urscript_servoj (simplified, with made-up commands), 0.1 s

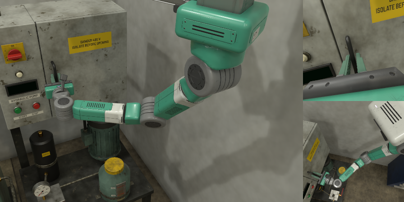R joints 26 36 -60 72 116 65 -89, 705 -44 1242, 81 -58 8, -58 -82 0, 17. Torso joints 453. Base. Camera -222 709 1922, 41 -71 -57, -85 -53 5
servoj([0.4527, 0.6211, -1.0449, 1.2551, 2.0218, 1.1304, -1.5569])
rq_move(215)
set_torso([0.453])
set_base([0.000, 0.000, 0.0000])

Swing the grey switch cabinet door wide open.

rq_move(255)
set_base([0.000, 0.000, -0.0001])
